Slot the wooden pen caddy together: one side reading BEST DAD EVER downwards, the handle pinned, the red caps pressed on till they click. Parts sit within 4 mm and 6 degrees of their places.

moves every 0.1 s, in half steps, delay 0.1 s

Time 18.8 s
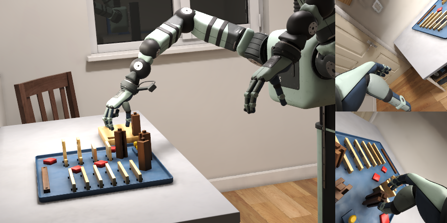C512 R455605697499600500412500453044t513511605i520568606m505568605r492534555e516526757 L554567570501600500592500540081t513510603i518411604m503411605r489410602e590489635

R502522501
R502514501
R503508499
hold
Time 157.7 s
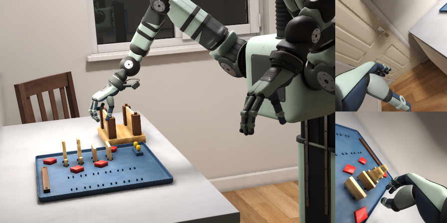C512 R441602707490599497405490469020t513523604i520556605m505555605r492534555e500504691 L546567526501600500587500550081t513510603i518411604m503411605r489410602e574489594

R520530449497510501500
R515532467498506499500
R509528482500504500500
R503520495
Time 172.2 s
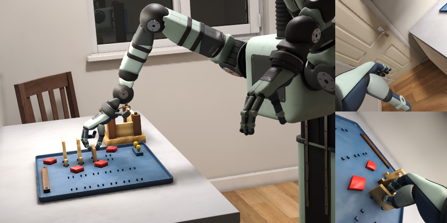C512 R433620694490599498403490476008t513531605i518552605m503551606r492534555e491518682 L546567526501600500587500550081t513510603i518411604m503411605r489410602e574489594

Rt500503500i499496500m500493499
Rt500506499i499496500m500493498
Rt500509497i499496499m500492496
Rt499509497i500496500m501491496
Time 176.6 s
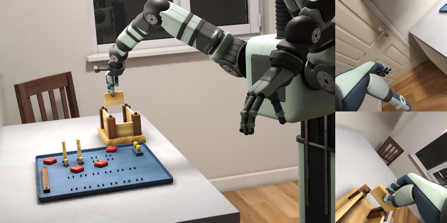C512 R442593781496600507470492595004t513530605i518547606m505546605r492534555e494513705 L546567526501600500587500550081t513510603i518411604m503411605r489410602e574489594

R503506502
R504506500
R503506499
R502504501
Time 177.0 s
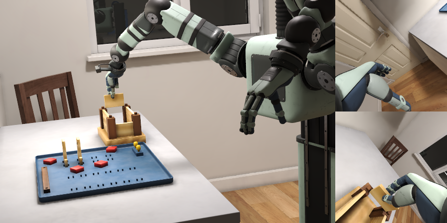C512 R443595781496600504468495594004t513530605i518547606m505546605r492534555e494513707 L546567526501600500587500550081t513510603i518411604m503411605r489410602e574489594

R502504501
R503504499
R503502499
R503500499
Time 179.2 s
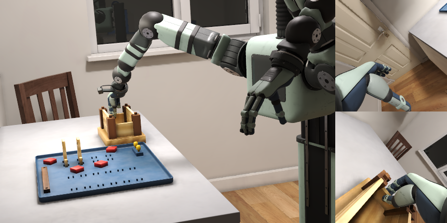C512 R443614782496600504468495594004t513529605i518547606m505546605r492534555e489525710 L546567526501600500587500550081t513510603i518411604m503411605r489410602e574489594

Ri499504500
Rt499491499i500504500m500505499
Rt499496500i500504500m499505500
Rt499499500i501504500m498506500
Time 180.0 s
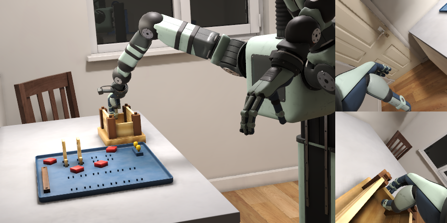C512 R443615782496600503468496594021t510522604i517556606m504557605r492534555e489525710 L546567526501600500587500550081t513510603i518411604m503411605r489410602e574489594

hold
hold
R503486499t503501500i502500500m502499500
R503470499t503504500
R502448492500496500500t502501500m501499500
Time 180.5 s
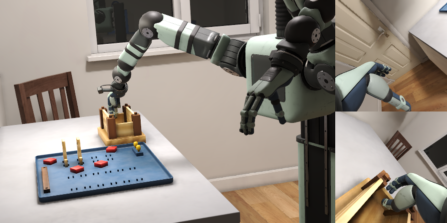C512 R443612782496600503468495594020t512523604i519556605m505556605r492534555e489523710 L546567526501600500587500550081t513510603i518411604m503411605r489410602e574489594

R500432481500492500500
R495424459500482500500
R488422436500470500500
R483434417499460497500
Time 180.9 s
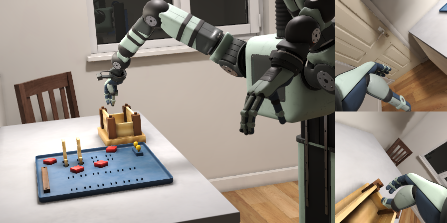C512 R441596773496600503454496589019t512524604i519556605m505556605r492534555e495512703 L546567526501600500587500550081t513510603i518411604m503411605r489410602e574489594

R481454404499454497500
R479470400498452499500
R479482400498454499500
R479490400499454497500
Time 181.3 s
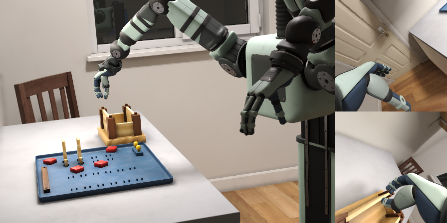C512 R435589751497600501426497567020t512524604i520556605m505556605r492534555e500504694 L546567526501600500587500550081t513510603i518411604m503411605r489410602e574489594

R478496398501452498500
R478500398500452500500e505498468
R480504399498452499500e501502472
R480512399499452497500
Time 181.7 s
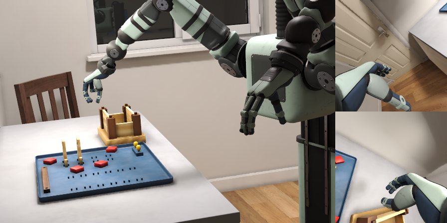C512 R430589729498600500407498536020t512524604i520556605m505556605r492534555e502503687 L546567526501600500587500550081t513510603i518411604m503411605r489410602e574489594

R479516400501452498500
R479520400498452499500
R481522401498452499500
R483528412501458498500
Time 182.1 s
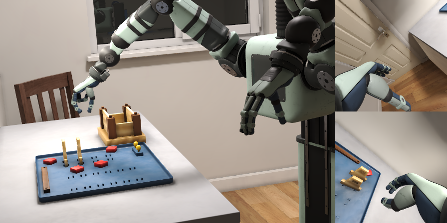C512 R424594706499600500400499499020t512524604i520556605m505556605r492534555e500506683 L546567526501600500587500550081t513510603i518411604m503411605r489410602e574489594

R485530425500464500500
R489532442500472500500
R493532458500480500500
R497526477500490500500
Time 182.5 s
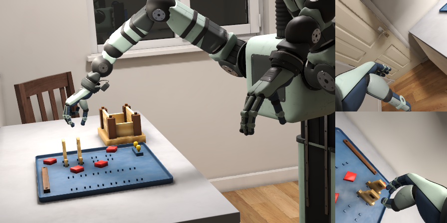C512 R421601693500600500403500477020t512524604i520556605m505556605r492534555e496511681 L546567526501600500587500550081t513510603i518411604m503411605r489410602e574489594

R500520493
R503510499
hold
hold
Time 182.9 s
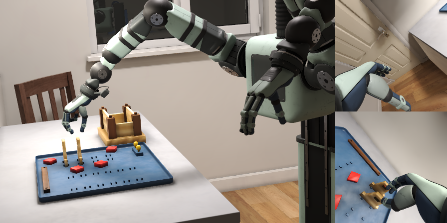C512 R421604692500600500403500476020t512524604i520556605m505556605r492534555e495513680 L546567526501600500587500550081t513510603i518411604m503411605r489410602e574489594

hold
R502508501
R501520503
R501528503
R502530501499500502500
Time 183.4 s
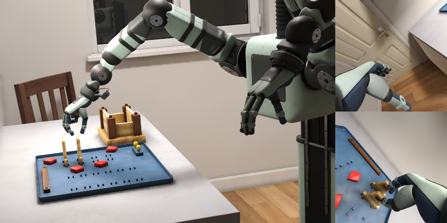C512 R421607692500600500403500476020t512524604i520556605m505556605r492534555e493515681 L546567526501600500587500550081t513510603i518411604m503411605r489410602e574489594

R502522501
R503512502
R504504500
hold
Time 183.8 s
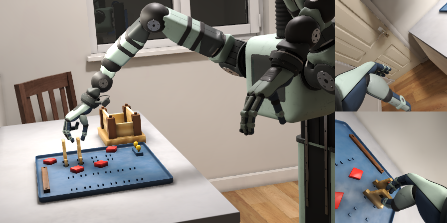C512 R421612692499600500403499476020t512524604i520556605m505556605r492534555e492517681 L546567526501600500587500550081t513510603i518411604m503411605r489410602e574489594

hold
hold
Rt501508500i499496500m498495500
hold
Rt501508500i499496500
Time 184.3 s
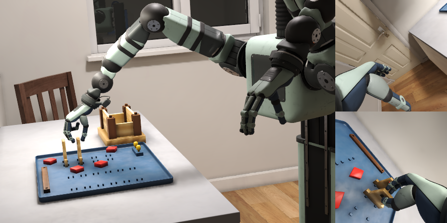C512 R421612692499600500403499476012t513528604i519553605m504552605r492534555e492517681 L546567526501600500587500550081t513510603i518411604m503411605r489410602e574489594

Ri499496500m500495500
Ri499496500m500495500
Rt500504500i499496500m500495500
Rt500507499i500496500m500495500
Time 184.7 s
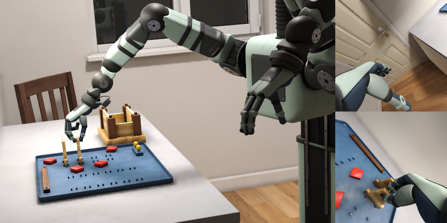C512 R421612692499600500403499476006t513530605i518550605m503549606r492534555e492517681 L546567526501600500587500550081t513510603i518411604m503411605r489410602e574489594

Rt500510498i500496500m500495500
Rt500511497i500496500m500494499
Rt499510497m500492497
Rt499508497i500494498
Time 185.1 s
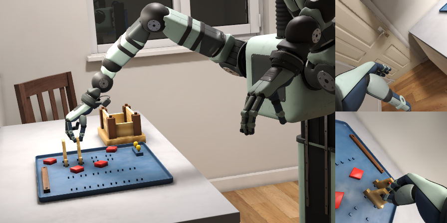C512 R421611692499600500403499476005t513531605i518549607m503548608r492534555e492517681 L546567526501600500587500550081t513510603i518411604m503411605r489410602e574489594

hold
R502498501
R502488501
R502472501
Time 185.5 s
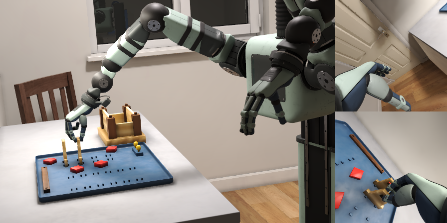C512 R421611692499600500403499476005t512530605i518547606m502547607r492534555e492517681 L546567526501600500587500550081t513510603i518411604m503411605r489410602e574489594

R503452507500504500500
R505436515500512500500
R510428530500526500500
R513430543500538500500e534462483
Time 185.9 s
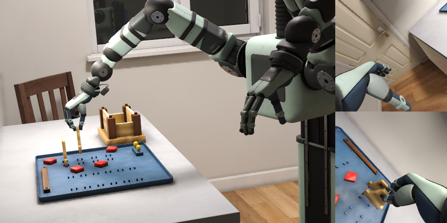C512 R421598696499600500401499486005t512530605i518547606m502547607r492534555e498509681 L546567526501600500587500550081t513510603i518411604m503411605r489410602e574489594

R518440551500546500500
R519454554500546500500
R522462556500546500500
R527468556500548500500
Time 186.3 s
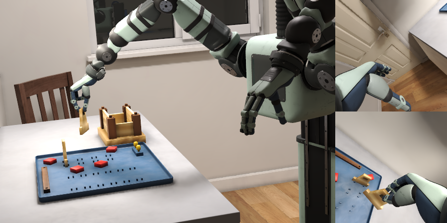C512 R426587708499600500402499522005t512530605i518547606m502547607r492534555e504502678 L546567526501600500587500550081t513510603i518411604m503411605r489410602e574489594

R531472557500548500500
R534474556502546501500
R537478555502546501500
R542482554500546500500
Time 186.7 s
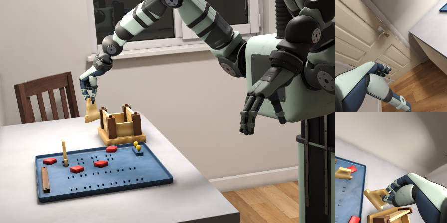C512 R433582720499600500417499555005t512530605i518547606m502547607r492534555e508499675 L546567526501600500587500550081t513510603i518411604m503411605r489410602e574489594

R546486554500548500500
R548488553500546500500
R549490551500546500500
R551494547502546501500
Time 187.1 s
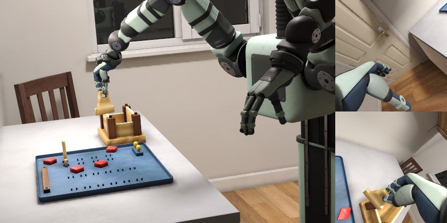C512 R443580732499600500442499581005t512530605i518547606m502547607r492534555e511497674 L546567526501600500587500550081t513510603i518411604m503411605r489410602e574489594

R549500542502540501500
R545504534500536500500
R539510528500530500500e493508496
R530514521501522498500e490512494
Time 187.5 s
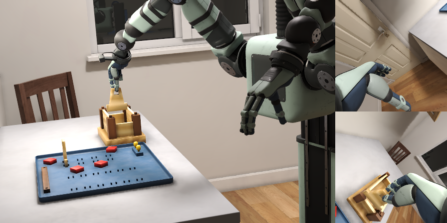C512 R453581739498600501467498594005t512530605i518547606m502547607r492534555e511498674 L546567526501600500587500550081t513510603i518411604m503411605r489410602e574489594

R517516510501512498500e489510498
R507516504e490508501
R503512502e493506500
Re496504500
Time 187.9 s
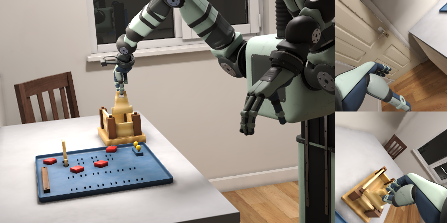C512 R455584741499600502472498596005t512530605i518547606m502547607r492534555e509499674 L546567526501600500587500550081t513510603i518411604m503411605r489410602e574489594

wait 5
R503498499
hold
hold
R502500501501496498500
R501502503
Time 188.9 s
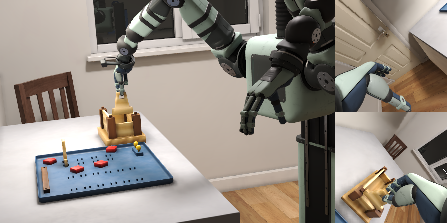C512 R455584741499600502471498596005t512530605i518547606m502547607r492534555e509500674 L546567526501600500587500550081t513510603i518411604m503411605r489410602e574489594

R501504503499498497500
R502506501
R502506501
R502504501
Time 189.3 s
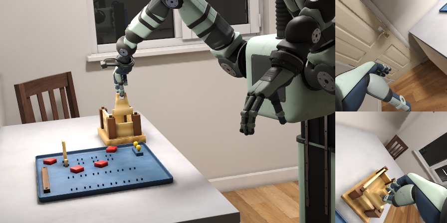C512 R455586741501600502470499595005t512530605i518547606m502547607r492534555e508500674 L546567526501600500587500550081t513510603i518411604m503411605r489410602e574489594

R502504501
R503504499
hold
R503500499
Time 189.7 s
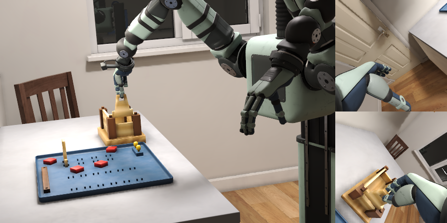C512 R455587741501600502470499595005t512530605i518547606m502547607r492534555e508501674 L546567526501600500587500550081t513510603i518411604m503411605r489410602e574489594

hold
R502500501
hold
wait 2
R503506499
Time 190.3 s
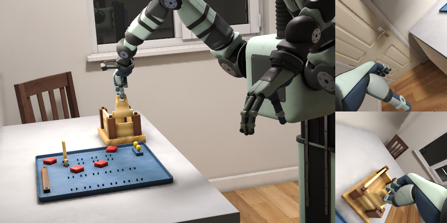C512 R455587741501600502470499595005t512530605i518547606m502547607r492534555e507501674 L546567526501600500587500550081t513510603i518411604m503411605r489410602e574489594

R504514500
R503520502
R502522501
R502516501
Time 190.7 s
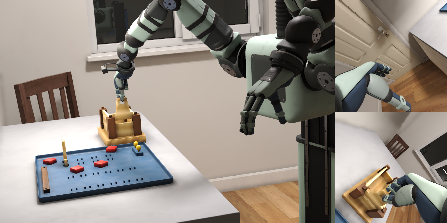C512 R455591741501600502469499595005t512530605i518547606m502547607r492534555e505503675 L546567526501600500587500550081t513510603i518411604m503411605r489410602e574489594

R503510499
R503504499
hold
hold
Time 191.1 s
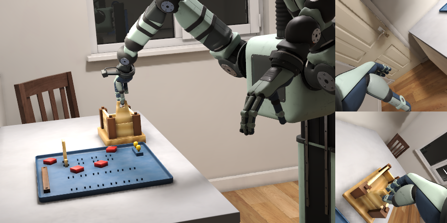C512 R455593741501600502470498595005t512530605i518547606m502547607r492534555e504503675 L546567526501600500587500550081t513510603i518411604m503411605r489410602e574489594

hold
Rt498492499i500504500m500505500
Rt500494499i499504500
Rt500495498i499504500
Rt499491499i500504500m500505499
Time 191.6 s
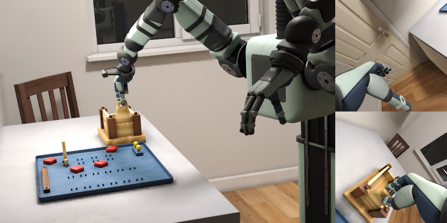C512 R455593741501600502470499595014t512525604i518551606m502551607r492534555e504503675 L546567526501600500587500550081t513510603i518411604m503411605r489410602e574489594

Rt498496500i500504500m501505499
Rt498498501i500504500
Rt499502501i500503500m501503500
Rt500502500i500502500
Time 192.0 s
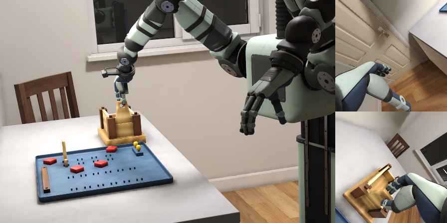C512 R455593741501600502470499595022t510521605i518555606m503556606r492534555e504503675 L546567526501600500587500550081t513510603i518411604m503411605r489410602e574489594

hold
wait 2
R502486501t503501500i502499499m502499499
R499472497502498501500
R485466486502486501500t502501500i502500500
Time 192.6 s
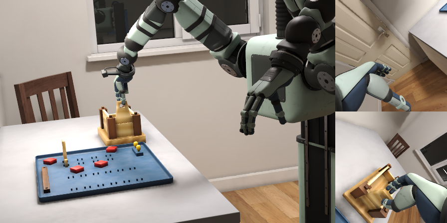C512 R455591741501600502469498595021t511522604i519555605m505556605r492534555e506502675 L546567526501600500587500550081t513510603i518411604m503411605r489410602e574489594

R468466471500474500500
R452474456499462502500
R441484447499454502500
R438492444500452500500
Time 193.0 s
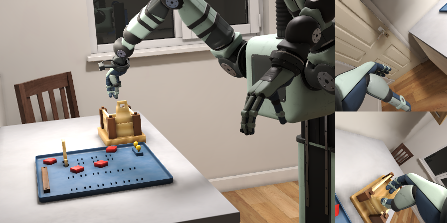C512 R446585734500600502448498586020t512523604i520556605m506555605r492534555e508500674 L546567526501600500587500550081t513510603i518411604m503411605r489410602e574489594

R441498440498450499500e491508499
R446502439498450499500
R447504437499448502500
R449506438499450502500
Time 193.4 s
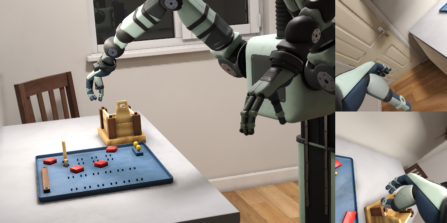C512 R432585720500600501420499560020t512523604i520556605m506555605r492534555e506502674 L546567526501600500587500550081t513510603i518411604m503411605r489410602e574489594

R451508439498452499500
R454512437498450499500
R456518438499450502500
R459522437499450502500
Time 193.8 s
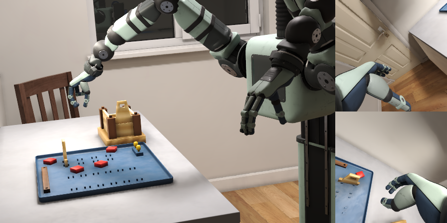C512 R420588707500600501403500525020t512523604i520556605m506555605r492534555e501506678 L546567526501600500587500550081t513510603i518411604m503411605r489410602e574489594

R462524439498452499500
R468530445498454499500
R474536454500460500500
R483542463500470500500
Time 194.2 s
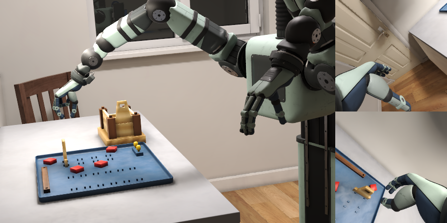C512 R412594694500600500401500489020t512523604i520556605m506555605r492534555e494513682 L546567526501600500587500550081t513510603i518411604m503411605r489410602e574489594

R489544472497480501500
R497534486499490502500
R500524496
R503510499500500500500
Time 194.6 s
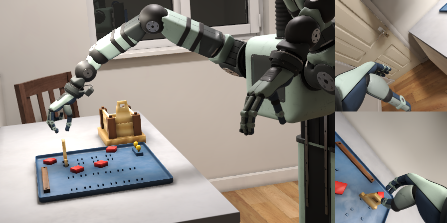C512 R409603689500600500403500476020t512523604i520556605m506555605r492534555e490519683 L546567526501600500587500550081t513510603i518411604m503411605r489410602e574489594

hold
hold
R502504501
R502512501
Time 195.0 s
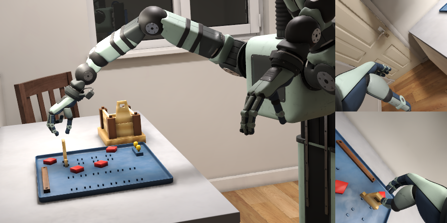C512 R409604689500600500403500476020t512523604i520556605m506555605r492534555e490520683 L546567526501600500587500550081t513510603i518411604m503411605r489410602e574489594

R502522501
R502528501
R503526502
R503520502
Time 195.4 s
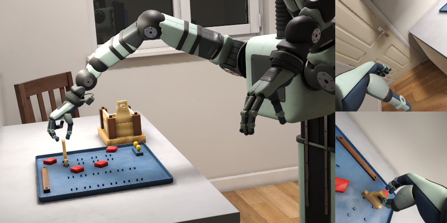C512 R409610689500600500403500476020t512523604i520556605m506555605r492534555e488523683 L546567526501600500587500550081t513510603i518411604m503411605r489410602e574489594

R503512499
R503506499
hold
hold
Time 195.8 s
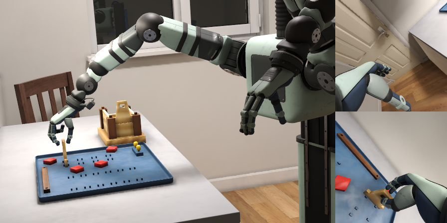C512 R409612689500600500403500476020t512523604i520556605m506555605r492534555e488525683 L546567526501600500587500550081t513510603i518411604m503411605r489410602e574489594

hold
Rt500508500i498496500m498495500
hold
Rt501509500i498496500
Rt501505500i499496500m499495500
Ri500496500m500495500
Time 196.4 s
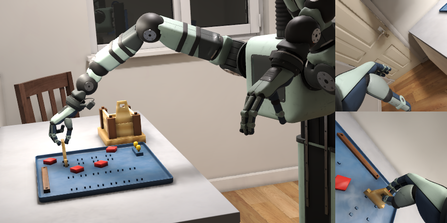C512 R409612689500600500403500476008t513531605i518552606m504551605r492534555e488525683 L546567526501600500587500550081t513510603i518411604m503411605r489410602e574489594

Rt500504500i500496500m500495500
Rt500506499i500496500m500495500
Rt500509497i500496499m500495500
Rt500510497m500494499
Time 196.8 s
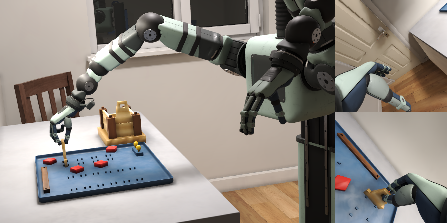C512 R409612689500600500403500476005t513531605i518549606m503548607r492534555e488525683 L546567526501600500587500550081t513510603i518411604m503411605r489410602e574489594

Rt499510497i499495499m500492497
Rt499510496m501491495
hold
R502498501
R502486501
